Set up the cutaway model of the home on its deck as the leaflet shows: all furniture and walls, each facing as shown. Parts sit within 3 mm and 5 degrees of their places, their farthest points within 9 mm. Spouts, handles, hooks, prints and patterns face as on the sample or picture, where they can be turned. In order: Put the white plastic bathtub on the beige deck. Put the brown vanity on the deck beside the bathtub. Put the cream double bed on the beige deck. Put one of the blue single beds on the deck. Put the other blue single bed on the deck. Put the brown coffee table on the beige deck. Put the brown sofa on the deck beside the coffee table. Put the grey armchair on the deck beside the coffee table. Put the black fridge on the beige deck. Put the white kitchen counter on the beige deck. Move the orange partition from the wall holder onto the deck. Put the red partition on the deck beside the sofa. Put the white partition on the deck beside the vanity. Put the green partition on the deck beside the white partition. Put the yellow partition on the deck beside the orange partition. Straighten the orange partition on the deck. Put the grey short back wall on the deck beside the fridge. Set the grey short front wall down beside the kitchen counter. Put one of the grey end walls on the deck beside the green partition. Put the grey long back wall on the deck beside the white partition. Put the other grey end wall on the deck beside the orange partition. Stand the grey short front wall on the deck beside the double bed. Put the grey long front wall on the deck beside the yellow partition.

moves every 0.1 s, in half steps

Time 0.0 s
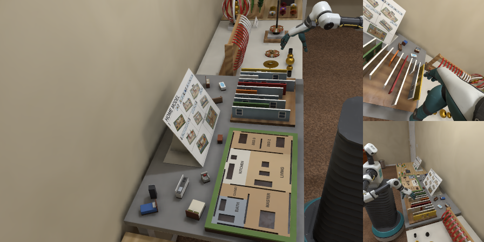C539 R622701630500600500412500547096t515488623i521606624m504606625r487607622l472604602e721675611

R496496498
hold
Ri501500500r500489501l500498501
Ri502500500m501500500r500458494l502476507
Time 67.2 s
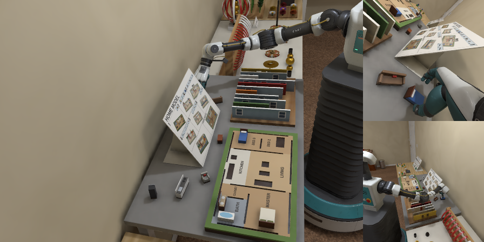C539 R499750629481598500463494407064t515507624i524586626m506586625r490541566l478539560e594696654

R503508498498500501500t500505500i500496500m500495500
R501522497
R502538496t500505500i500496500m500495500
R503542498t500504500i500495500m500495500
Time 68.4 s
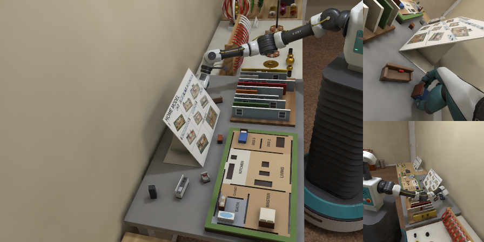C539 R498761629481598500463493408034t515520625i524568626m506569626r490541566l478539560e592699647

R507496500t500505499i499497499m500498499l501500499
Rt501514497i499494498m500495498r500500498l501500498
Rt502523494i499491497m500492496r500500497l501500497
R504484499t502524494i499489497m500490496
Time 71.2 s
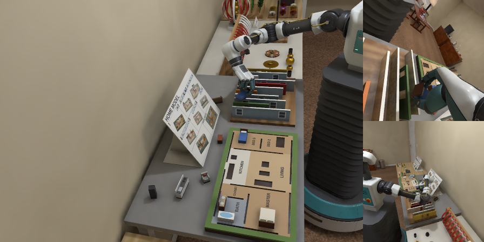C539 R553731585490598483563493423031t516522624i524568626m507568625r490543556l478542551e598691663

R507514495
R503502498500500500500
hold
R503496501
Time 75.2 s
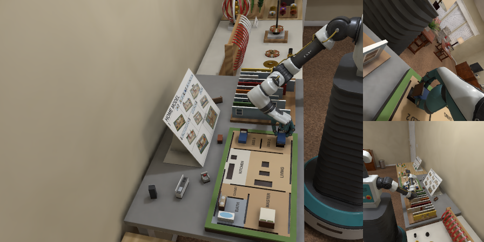C539 R585750525502598481596493474031t516522624i524568626m507568625r490543556l478542551e601721602

hold
R502510499501502502500
R500522500
R500528500
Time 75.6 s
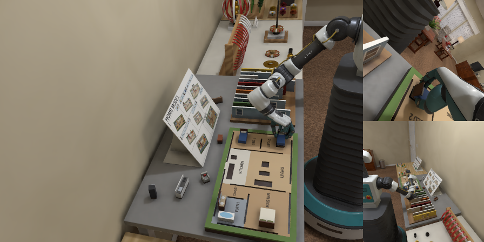C539 R585754525501598482596494473031t516522624i524568626m507568625r490543556l478542551e602722602

R501520502
R503510501
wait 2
Rt502518496i498490498m499492498
R502500499500502500500t501506499i499497499m500497499
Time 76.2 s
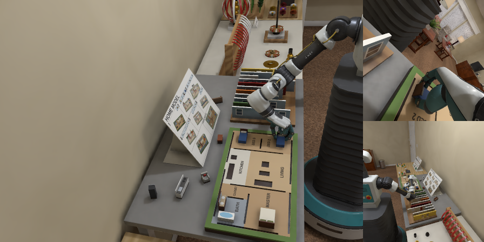C539 R585756525501598482596494473031t516522624i524568626m507568625r490543556l478542551e603723602

Rt500499500i500501500m500501500
Rt500497500i500503500m500503500
Rt500496500i500505500m500505500
R503496501t499484500i500518500m500517500r500500503l501498502
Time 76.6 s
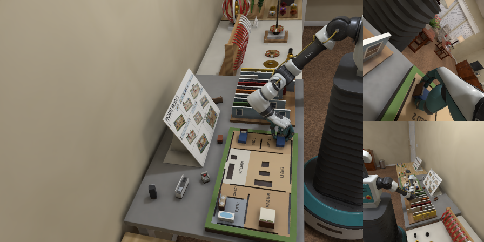C539 R585756525501598482596494472036t516520624i524571626m507571625r490543556l478542551e603723602

R503480501t499478499i500519499m500518500r500499504l500499503
R498462501t499478498i500513499r500498507l501498506
R491440501501506502500t499495500r500499504
R479430505503514501500t500504500r500500503l500500502
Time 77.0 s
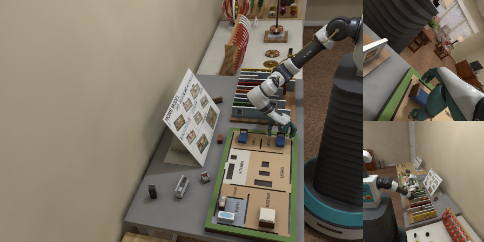C539 R584750526500598482595494471077t515498623i524589625m507589625r490541562l479539557e600720603

R462444509504524499500t500506501r500500502l500500502
R448470512504534499500t500503500r500500502
R439490513504540499500t500501500r500500502l501499502
R439498513504540499500
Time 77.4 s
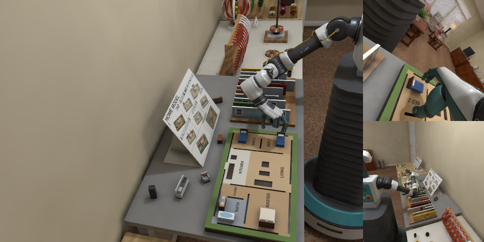C539 R574743528497599486587495451071t515504624i524589625m507589625r490541565l479539559e594712609

R439498513504538499500r500499501l500500501
R440498512504538499500r500499501
R439498511504540499500
R438500512503540498500
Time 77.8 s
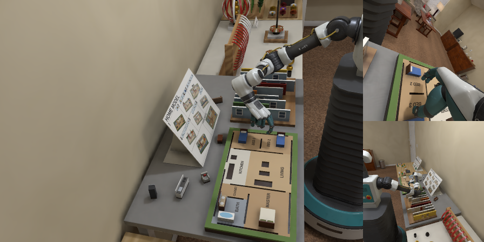C539 R561743531495599490570496428070t515504624i524589625m507589625r490540566l478539560e591707612

R439498513503538498500
R439498513503538498500
R438498512504540499500
R438498512504540499500
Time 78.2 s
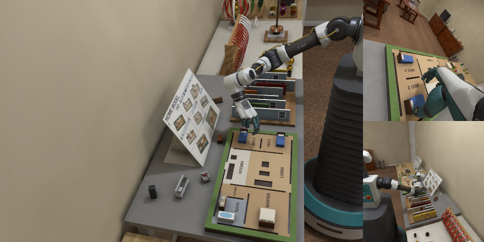C539 R547744533495600494548497412070t515504624i524589625m507589625r490540566l478539560e590704613

R439498513503538498500
R439498513503538498500
R439498513503540498500
R439500513503540498500
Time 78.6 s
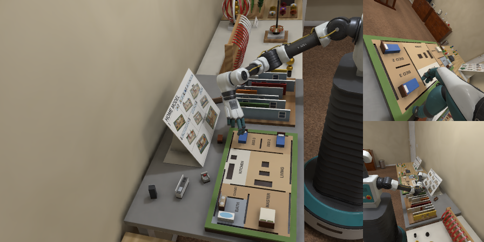C539 R534744536496600498521499402070t515504624i524589625m507589625r490540566l478539560e589704611

R439500513501538497500
R438502512501538497500
R440516512502538496500
R448532512502534496500
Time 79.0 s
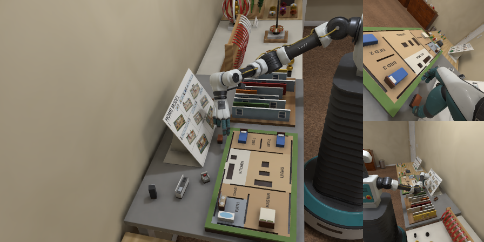C539 R521746539499600500494500400070t515504624i524589625m507589625r490540566l478539560e588704605

R464544508502524499500
R483542504501512502500
R497526502
hold
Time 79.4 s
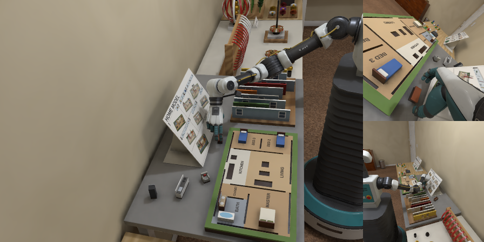C539 R516754540501600500483500401070t515504624i524589625m507589625r490540566l478539560e589706600

hold
hold
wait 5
R506510501500498500500t500506500i499494500m500495500
R507524503498496501500
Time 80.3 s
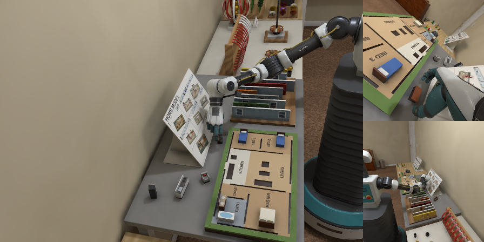C539 R516755540500600500483500401068t515505624i524588625m507588625r490540566l478539560e589706600

R507530503t500506500i500494500m500495500
R506524501t500505500i500495500m500495500
R504512499t500505500i500495500m500495500
R504500499500500500500t500504500i500495500m500495500
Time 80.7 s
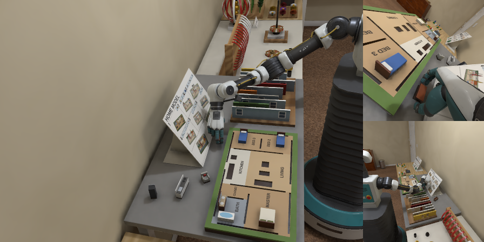C539 R516761540500600500485500401053t515513624i524580625m507581625r490540566l478539560e590708598

Rt500504500i500495500m500495500
Rt500504500i500495500m500495500
Rt500504500i500496500m500495500
R503496501t500504500i500496500m500495500
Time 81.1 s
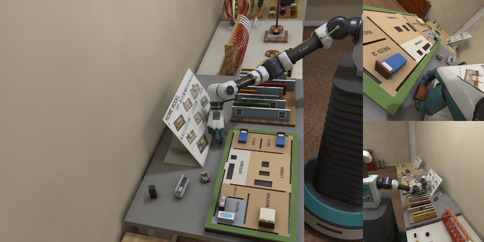C539 R516761540500600500485500401042t515517624i524574625m507575625r490540566l478539560e590708598

Rt500504500i500496500m500495500
Rt500499500i500496500m500498500
Rt500508499i500498500m500497499r500500499l500500499
Rt501517497i499495499m499494498r500500497l501500497
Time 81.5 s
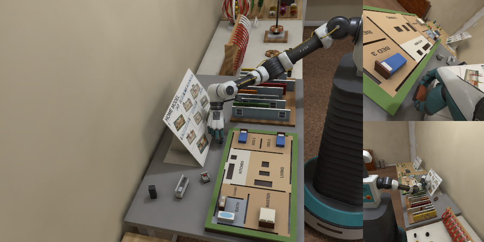C539 R516761540500600500485500401039t515517624i524572625m507572625r490540566l478539559e590708598

Rt502525495i499491498m499490497
Rt502522495r500500497l501501497
Rt502523494i499488497m500488496r500500497
R503484501500502500500r500500497l500500498
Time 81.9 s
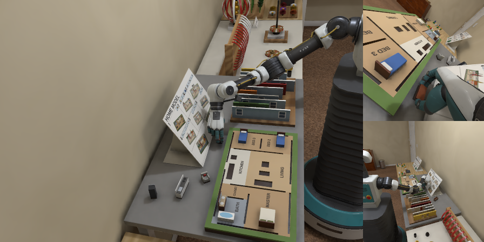C539 R516761540500600500485500401037t515520624i524572625m506572625r490540562l479540556e590708598

R504464499r500500497l500500498
R507446485500508500500
R512436465500520500500r500501497l500501498
R517444447500530500500
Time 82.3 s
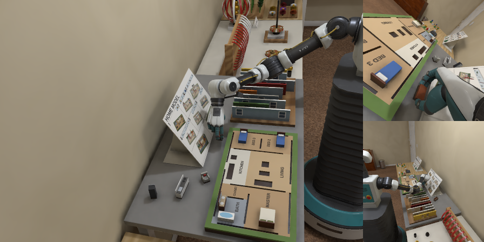C539 R517752537500600500478500402037t515520624i524572625m507572625r490540559l479540553e589707600

R520464438500536500500
R522482434500538500500r499501499l500501498
R522490434500540500500
R522492436498540501500
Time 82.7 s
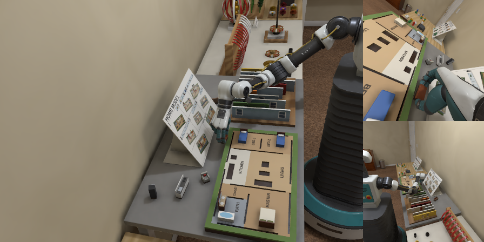C539 R520748524501600500453500412037t515520624i524572625m507572625r490541557l478541551e593713592

R524492440498540501500r500501499
R525494444500538500500
R526492446500538500500
R527494447501540502500
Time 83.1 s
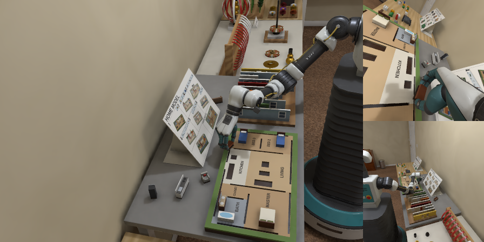C539 R525747512501600499431500428037t515520624i524572625m507572625r490542556l478541551e600719580

R529492451501540502500
R530492452500538500500
R530492455500538500500
R532494456500538500500
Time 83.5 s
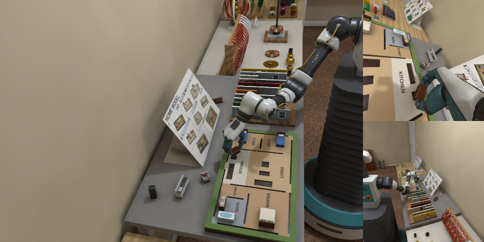C539 R530747502501600499414500450037t515520624i524572625m507572625r490542556l478541551e608721566

R535492456501538502500
R536492458501538502500
R540494460502540499500
R543492460500540500500
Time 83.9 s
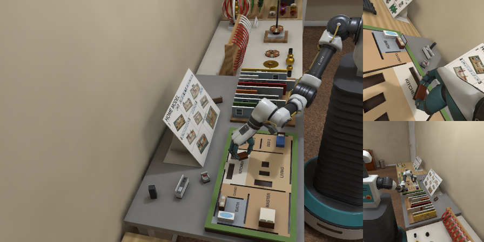C539 R537746493500600499403500475037t515520624i524572625m507572625r490542556l478541551e616720553

R545492459500540500500
R546492461500538500500
R549492461500538500500
R553496464501538502500
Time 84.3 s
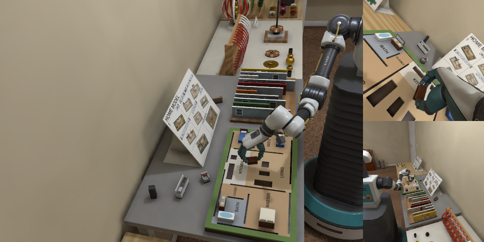C539 R546745484500600499400500503037t515520624i524572625m507572625r490542556l478541551e623716542

R551502465501536502500
R544512472500530500500
R532522480499522498500
R519522489502514499500
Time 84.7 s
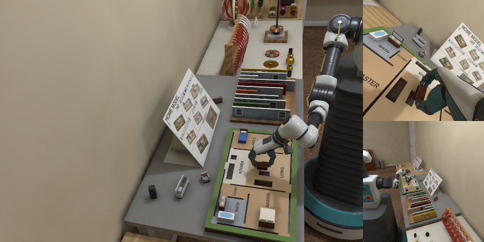C539 R555748478500600499403500525037t515520624i524572625m507572625r490542556l478541551e628712535

R509510496
hold
hold
R506510498497500499500
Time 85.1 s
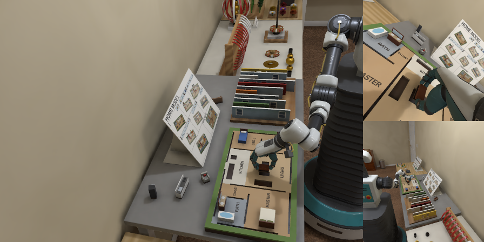C539 R556750477500600500404500527037t515520624i524572625m507572625r490542556l478541551e629711534

R508524497497502499500
R506528498497502499500
R503520498
R503510501
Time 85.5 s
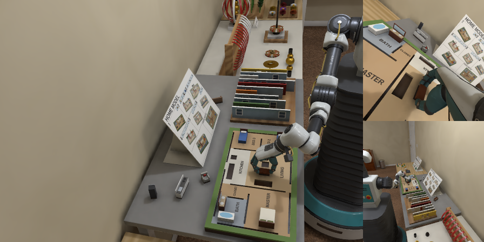C539 R556755477500600499404501528037t515520624i524572625m507572625r490542556l478541551e629712535

hold
hold
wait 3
R503498501
hold
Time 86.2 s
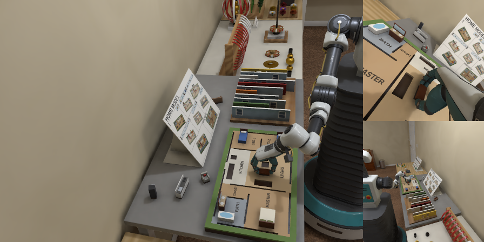C539 R556756477500600499404501528037t515520624i524572625m507572625r490542556l478541551e629712535

hold
Rt500512498i499494499m500494499
Rt500501500i500500501m500499500
Rt500498500i500502500m500502500
Rt500496500i500504500m500504500
Rt500490500i500510500m500511500r500499502l500499501
R501494502t500479500i500522500m500522500r500497503l501498505
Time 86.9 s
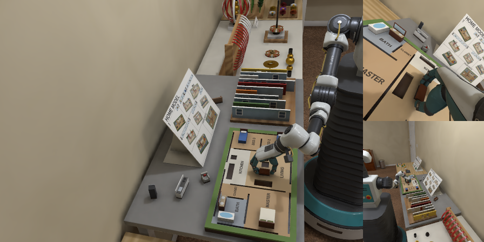C539 R556756477501600499404501528048t515515624i524577626m507578625r490542557l478541551e629712535

R502480503t500476499i500523500m500526499r500499506l500499504
R502466506m500518500r500500504l500499503
R492450520500494500500i500508499r500500503l500499504
R481444540501486502500t500497500r500500502l501499504
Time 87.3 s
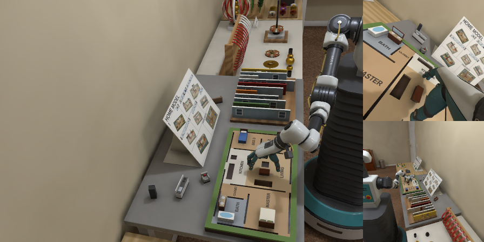C539 R556750478501600498404501527096t515491624i524601626m507603626r490540562l478539556e629712535

R471450559501478502500r500500502
R467462569500474500500i500501500r500500502
R471474559500478500500r500500502l500500501
R481482543500484500500r500500502
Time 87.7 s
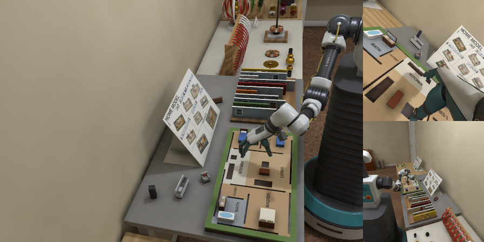C539 R549743491500600498401501511096t515490624i524604625m507603626r490540565l479539559e625720545

R490490521
hold
R503496501501500502500
hold
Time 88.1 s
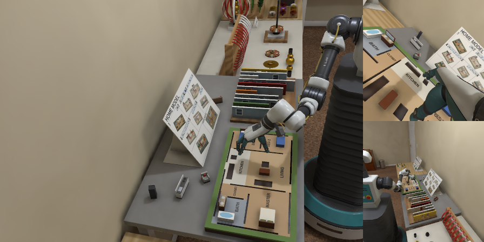C539 R547742493500600499400500508096t515490624i524603625m507603626r490540566l478539560e623721548

hold
B500499496
B500498485
B500496469
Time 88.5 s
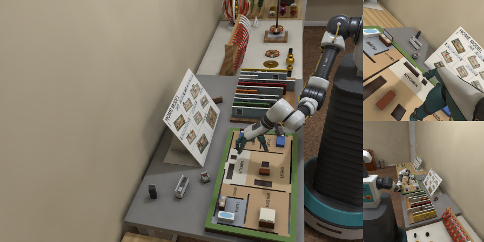C539 R546742496500600499400500509096t515490624i524603625m507603626r490540566l478539560e623721549

B500494453
B499492440
B499491433
B499490429
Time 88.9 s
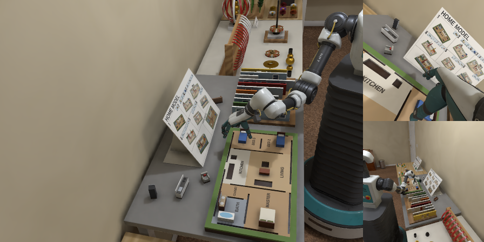C539 R532742524500600499403500525096t515490624i524603625m507603626r490540566l478539560e617721564

B500491431
B500492437
B500493447
B499494459
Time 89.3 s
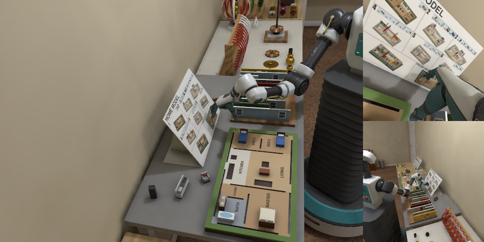C539 R523742558500600499410500543096t515490624i524603625m507603626r490540566l478539560e613721582

B499497475
hold
hold
hold
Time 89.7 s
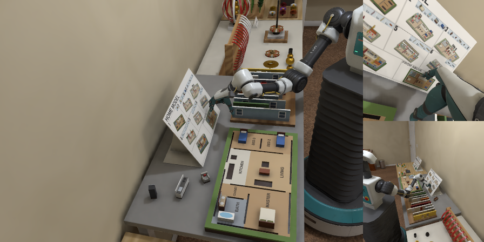C539 R522742567500600499412500547096t515490624i524603625m507603626r490540566l478539560e613721586

hold
hold
hold
hold
